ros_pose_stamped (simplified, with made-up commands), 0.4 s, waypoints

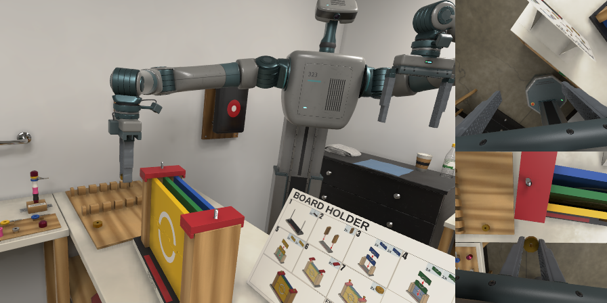R 562 -626 264, 1 0 -100, 82 57 0, 29. L 504 134 495, 0 0 -100, 0 -100 0, 128. Base. Camera 1304 -317 551, -97 -4 -24, -6 99 10
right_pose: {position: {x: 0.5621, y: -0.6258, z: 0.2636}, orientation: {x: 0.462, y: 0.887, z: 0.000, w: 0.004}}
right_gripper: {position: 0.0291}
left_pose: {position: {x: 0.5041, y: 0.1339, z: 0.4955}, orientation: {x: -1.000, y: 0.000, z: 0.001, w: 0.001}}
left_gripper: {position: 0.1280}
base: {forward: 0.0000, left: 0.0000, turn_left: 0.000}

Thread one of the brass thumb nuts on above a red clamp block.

right_pose: {position: {x: 0.6172, y: -0.5497, z: 0.3207}, orientation: {x: 0.362, y: 0.932, z: -0.001, w: 0.001}}
right_gripper: {position: 0.0000}
left_pose: {position: {x: 0.5041, y: 0.1340, z: 0.4955}, orientation: {x: -1.000, y: 0.000, z: 0.001, w: 0.001}}
base: {forward: 0.0001, left: 0.0001, turn_left: 0.001}
